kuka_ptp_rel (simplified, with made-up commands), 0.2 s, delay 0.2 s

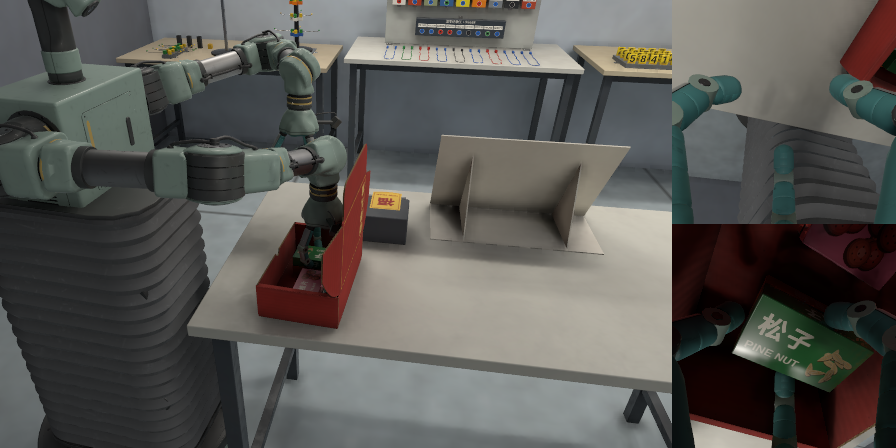R joints 92 -1 -104 70 -111 92 45, 527 70 826, 0 0 -100, -100 2 0, 66, tips 0 -41 146, 35 21 147, -36 21 147. L joints 103 57 -94 119 -111 105 -7, 418 252 948, -1 -11 -99, 81 -59 6, 71, tips 0 45 147, 37 -22 147, -37 -21 147. Torso joints 297. Base. Camera 761 -867 1469, -19 84 -50, 98 22 1

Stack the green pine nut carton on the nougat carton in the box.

R: PTP_REL {A1 3.15, A2 0.33, A3 0.93, A4 0.74, A5 1.57, A6 2.37, A7 -1.02}
R: GRIP(100.4)
R: SET_thumb({thumb_x 0.0, thumb_y -3.3, thumb_z 0.1})
R: SET_index({index_x 1.5, index_y 0.9, index_z 0.0})
L: PTP_REL {A1 0.33, A2 -2.74, A3 0.18, A4 -8.05, A5 3.14, A6 -0.77, A7 -17.97}
L: GRIP(49.4)
L: SET_thumb({thumb_x 0.0, thumb_y -0.5, thumb_z 0.1})
L: SET_index({index_x 0.3, index_y 0.4, index_z 0.0})
L: SET_middle({middle_x -0.2, middle_y -0.6, middle_z 0.0})
